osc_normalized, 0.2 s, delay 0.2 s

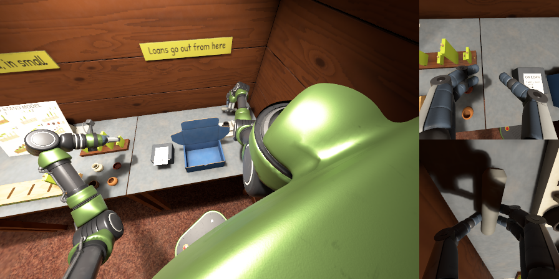R 600 -684 856, 13 17 -98, -82 57 -1, 24, tips 0 -20 145, 12 23 146, -12 19 147. L 692 49 1041, 47 -39 -79, -64 -77 -1, 35, tips 0 27 145, 12 -26 147, -12 -26 147. Base. Head -41 55. Camera 90 -50 1598, 43 -38 -82, -66 -75 0

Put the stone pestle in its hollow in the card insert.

[-0.242, 0.151, 0.077, -0.005, 0.000, 0.105, 0.85, 0.000, 0.000, 0.000, 0.000, 0.000, 0.000, 0.000, 0.000, 0.000, 0.000, 0.000, 0.000, 0.000, 0.000, 0.000, 0.44, 0.000, 0.000, 0.000, 0.000, 0.000, 0.000, 0.000, 0.000, 0.000, 0.000, 0.000, 0.000, 0.000, 0.000]
